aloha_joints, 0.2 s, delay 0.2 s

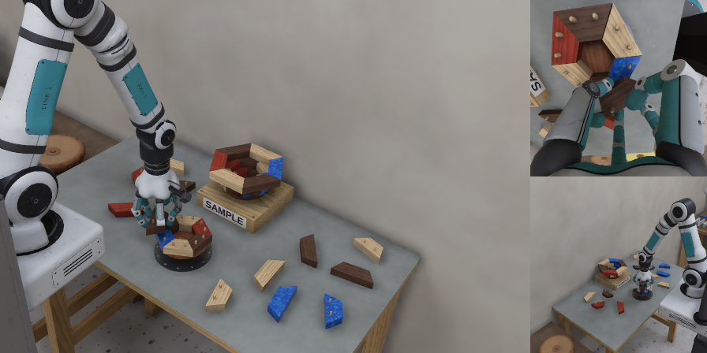R joints 7 17 138 0 24 -124, 402 -40 104, 0 0 -100, -45 89 0, 45, tips 0 -26 153, 26 -8 108, 19 27 150, -18 27 150, -25 -9 108. Torso joints 756. Base. Camera -464 -790 1048, 72 39 -58, 52 -85 8
[0.122, 0.300, 2.416, 0.008, 0.424, -2.166, 0.28, 0.000, -0.026, 0.153, 0.026, -0.008, 0.108, 0.019, 0.027, 0.150, -0.018, 0.027, 0.150, -0.025, -0.009, 0.108, 0.756, 0.000, 0.000, 0.000]

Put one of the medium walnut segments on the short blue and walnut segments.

[0.125, 0.318, 2.411, 0.008, 0.412, -2.170, 0.19, 0.000, -0.023, 0.151, 0.026, -0.008, 0.108, 0.018, 0.025, 0.150, -0.017, 0.024, 0.149, -0.026, -0.009, 0.109, 0.756, 0.000, 0.000, 0.000]
